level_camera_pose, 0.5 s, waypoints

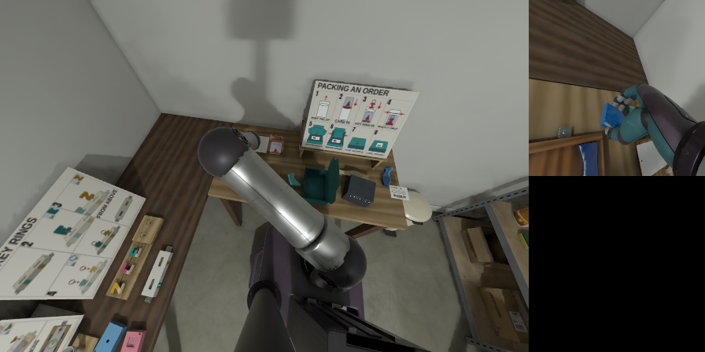R -150 744 507, -1 100 0, -76 -1 65, 38, tips 15 17 125, 24 71 126, 7 70 125, -10 40 59, -21 39 54. Base. Camera 1633, 0 88 47, 100 0 0
R463686377499600500424499565038t500500500i500500500m500500500r500500500l500500500 B500500500

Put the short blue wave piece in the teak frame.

R493686357501600500471501596024t502519496i499491498m499491497r500501498l500501498
